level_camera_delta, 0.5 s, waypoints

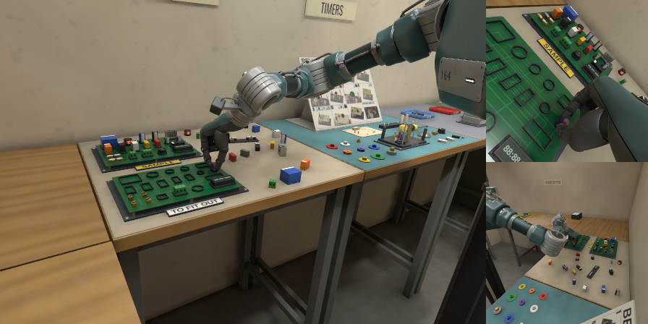R -57 293 698, -3 100 0, -76 -2 65, 4, tips 15 34 124, 16 61 126, 6 45 62, -10 43 56, -22 41 51. Base. Camera 1178, 2 38 93, 100 -5 0

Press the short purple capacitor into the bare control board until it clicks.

R500490501500500500507t500495500i499504500m500499506r500498506l500499505 B500500500
